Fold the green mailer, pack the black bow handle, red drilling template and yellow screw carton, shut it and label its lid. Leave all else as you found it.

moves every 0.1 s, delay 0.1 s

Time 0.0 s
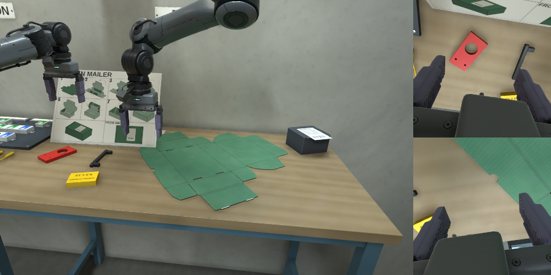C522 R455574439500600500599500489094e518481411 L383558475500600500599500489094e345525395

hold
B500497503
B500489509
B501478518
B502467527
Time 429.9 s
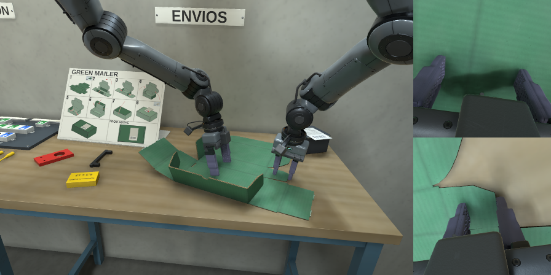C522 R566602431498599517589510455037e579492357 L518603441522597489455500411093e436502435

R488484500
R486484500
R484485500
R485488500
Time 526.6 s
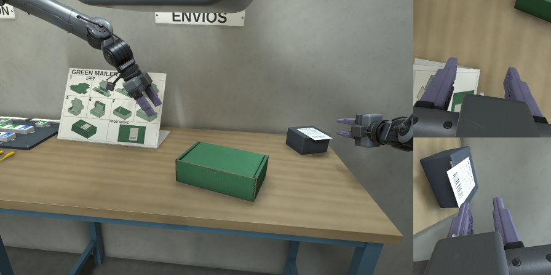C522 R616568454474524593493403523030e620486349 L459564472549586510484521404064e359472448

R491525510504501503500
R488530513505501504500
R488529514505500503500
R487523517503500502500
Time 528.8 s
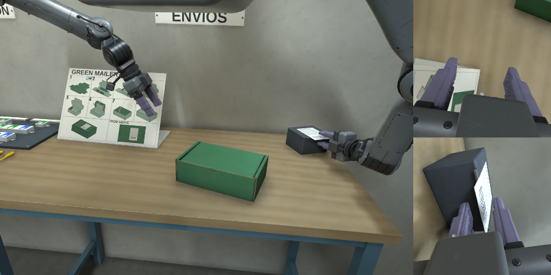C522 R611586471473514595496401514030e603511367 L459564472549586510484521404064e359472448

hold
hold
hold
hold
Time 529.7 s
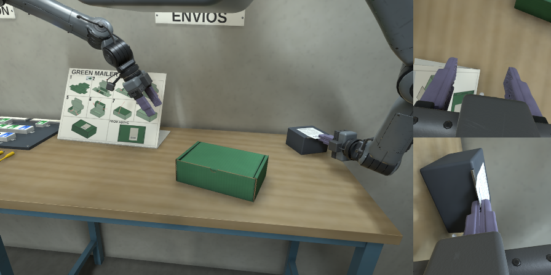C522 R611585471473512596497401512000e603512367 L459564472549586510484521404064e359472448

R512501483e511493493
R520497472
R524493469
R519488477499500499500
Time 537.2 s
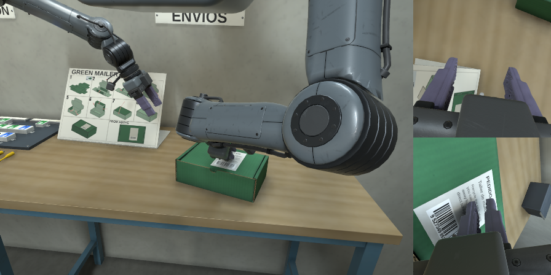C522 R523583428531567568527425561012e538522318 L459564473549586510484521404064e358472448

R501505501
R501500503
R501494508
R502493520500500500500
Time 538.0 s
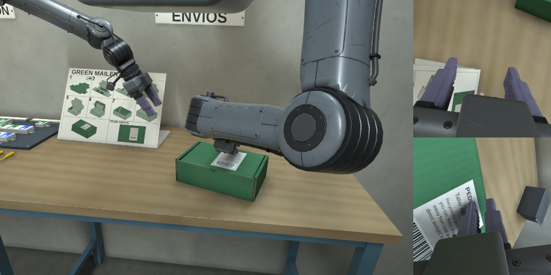C522 R527583437531567568528425561011e538525324 L459564473549586510484521404064e358472448

R501505499
R501500502
R501492504
R501479504
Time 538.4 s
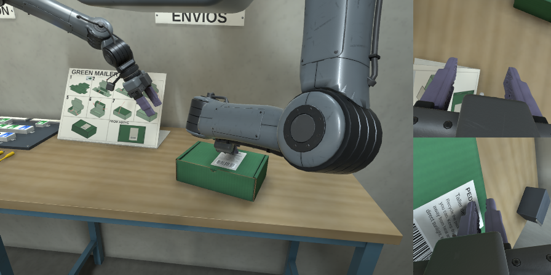C522 R527582437531567568528425561012e539525324 L459564472549586510484521404064e359472448

R500471501
R500480499e499499499
R500493500
hold
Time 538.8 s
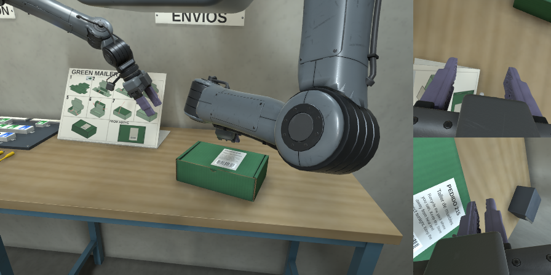C522 R528573438531567568528426561012e538525324 L459564472549586510484521404064e358472448

hold
hold
hold
R522495499504501503540
R545490498509501505540
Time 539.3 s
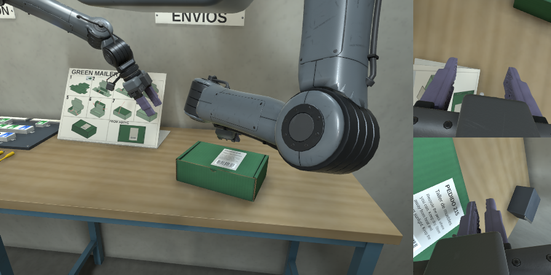C522 R528573438531566568528425560012e538525324 L459564473549586510484521404064e358472448

R555489498510500505540
R551488499510501506540
R549488499510501506540
R550488498510501506531
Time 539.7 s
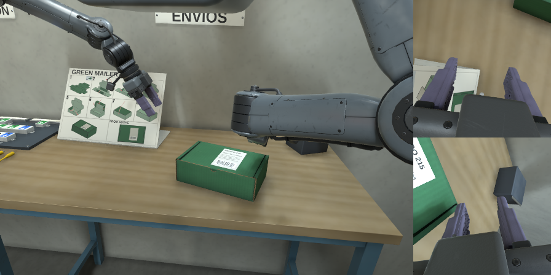C522 R550568429531554578531417546046e562516312 L459564473549586510484521404064e359472448

R552488498510501506500
R547489499510501505500
R528493499506501503500
hold
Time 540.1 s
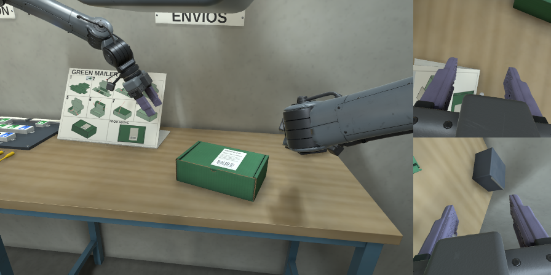C522 R569563420530542586534411531070e583500306 L460564472550586510484521404064e358472448

hold
hold
R501500500
hold
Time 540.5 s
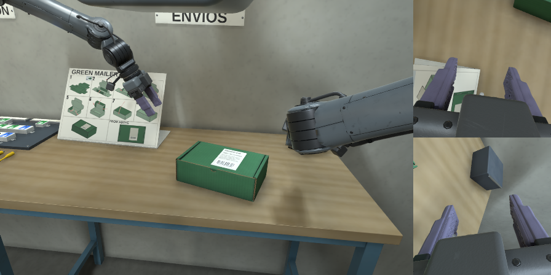C522 R570563420530541586534411531070e585499306 L459564472549586510484521404064e358472448

hold
hold
hold
hold
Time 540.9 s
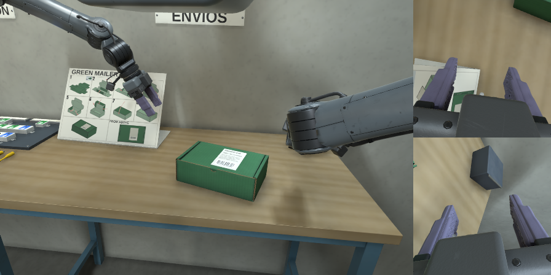C522 R570563420530541586534411531070e585499306 L459564472549586510484521404064e358472448

hold
hold
hold
hold
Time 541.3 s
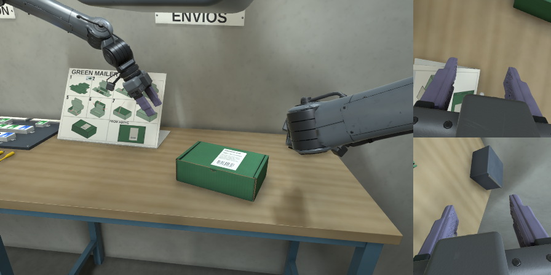C522 R570563420530541586534411531070e585499306 L459564472549586510484521404064e358472448

done
